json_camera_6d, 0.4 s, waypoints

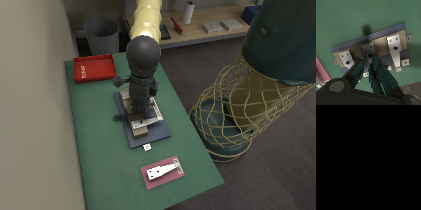R -61 5 642, -11 57 81, 24 -78 58, 14. Camera 605, 11 -57 -81
{"arm": {"position": [-0.061, 0.005, 0.642], "rotation": [-0.966, -0.256, 0.048, 0.235, -0.778, 0.583], "gripper": 0.014}}

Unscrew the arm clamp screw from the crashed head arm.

{"arm": {"position": [-0.065, 0.011, 0.638], "rotation": [-0.737, -0.596, 0.319, 0.667, -0.564, 0.487], "gripper": 0.014}}
